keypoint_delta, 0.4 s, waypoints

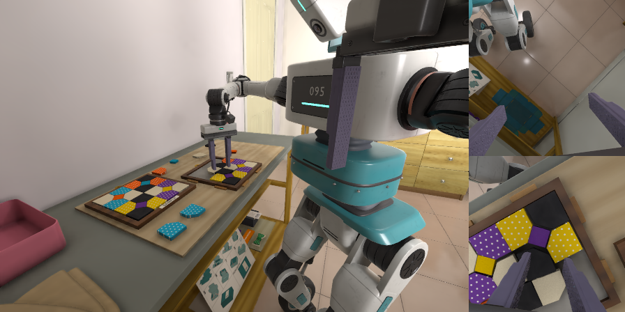R -64 318 767, 0 100 0, -90 0 -43, 50. L 153 99 184, 0 100 0, 39 0 -92, 128. Base. Camera 1180, -1 34 94, 100 4 0

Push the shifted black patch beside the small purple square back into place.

R508503518478501528525501473 L500500500 B500500500
